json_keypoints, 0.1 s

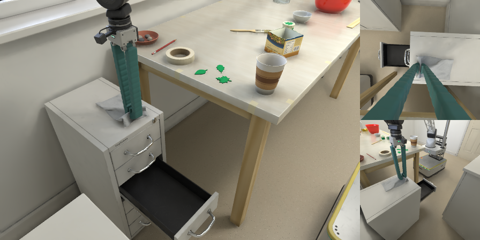R 1038 527 656, 0 0 -100, 100 -8 0, 3. Camera 393 982 1248, 52 -57 -64, -75 -67 -1
{"arm": {"points": [1037.5, 526.6, 776.0, 1026.2, 527.6, 656.0, 1049.2, 525.9, 656.1]}}

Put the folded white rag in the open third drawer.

{"arm": {"points": [1035.5, 526.0, 801.7, 1023.4, 527.3, 681.6, 1047.8, 525.4, 681.7]}}
